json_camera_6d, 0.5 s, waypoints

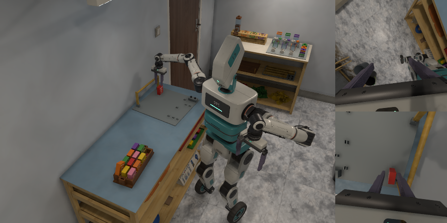R -77 -250 2526, -2 78 63, -88 -31 36, 44. L 418 252 1465, 2 79 61, -63 -46 62, 128. Base. Camera 1481, -2 -79 -61
{"right": {"position": [-0.077, -0.250, 2.526], "rotation": [-0.478, 0.541, -0.692, -0.878, -0.314, 0.361], "gripper": 0.044}, "left": {"position": [0.418, 0.252, 1.465], "rotation": [-0.776, 0.400, -0.488, -0.631, -0.464, 0.622], "gripper": 0.128}, "base": [0.000, 0.000, 0.000]}

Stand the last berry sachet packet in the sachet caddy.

{"right": {"position": [-0.071, -0.255, 2.568], "rotation": [-0.481, 0.547, -0.685, -0.876, -0.321, 0.359], "gripper": 0.044}, "left": {"position": [0.418, 0.252, 1.465], "rotation": [-0.776, 0.400, -0.488, -0.631, -0.463, 0.623], "gripper": 0.128}, "base": [0.000, 0.000, 0.000]}
